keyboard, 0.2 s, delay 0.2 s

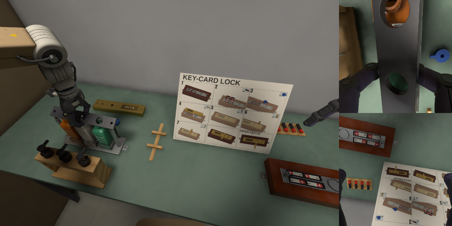R 369 259 199, 0 100 0, -100 0 5, 126, tips 0 -74 146, 0 74 147. L -335 479 376, -10 100 0, 22 2 98, 3, tips 0 10 142, 0 -10 143. Base. Head 3 49. Camera 633, 0 75 66, 100 0 0

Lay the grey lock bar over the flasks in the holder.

L> z40 thumb 0 -2 -1 index 0 -3 0
